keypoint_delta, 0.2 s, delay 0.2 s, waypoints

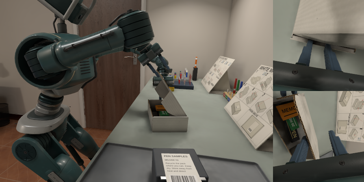R 121 119 782, 62 78 1, 78 -62 1, 46. L 154 285 894, 2 87 -48, -100 0 -4, 27. Base. Camera 1165, 0 27 96, 100 -1 0

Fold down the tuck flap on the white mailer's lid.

R502500500499501500499501500 L483481518524495485532488495 B500500500
